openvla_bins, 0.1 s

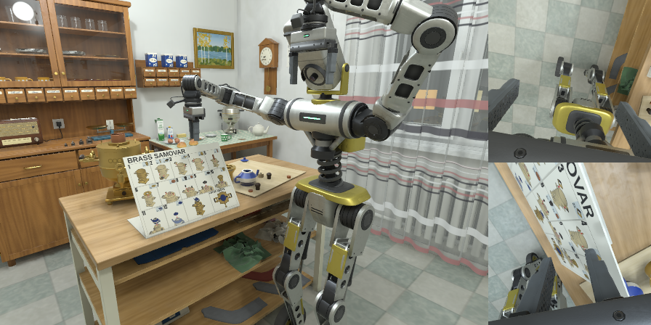R -199 -103 1159, 0 96 26, -49 -23 84, 36. L 176 -220 767, 1 96 27, -61 -21 76, 110. Base. Camera 524, -1 -96 -27

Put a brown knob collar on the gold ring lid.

128 128 128 128 128 128 83 128 128 128 128 128 128 255 121 128 128
